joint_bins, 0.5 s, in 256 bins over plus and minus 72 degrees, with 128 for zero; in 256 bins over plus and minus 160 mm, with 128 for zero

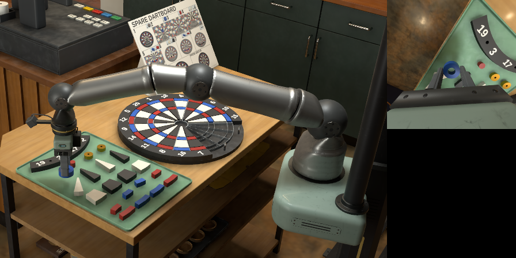R joints -19 69 1 36 -1 75 -1, 726 237 63, 0 0 -100, 35 -94 0, 40. Torso joints 488. Base. Camera 75 1518 1029, 19 -84 -50, -96 -26 7

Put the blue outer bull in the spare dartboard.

141 97 128 187 128 101 116 2 128 128 128 128
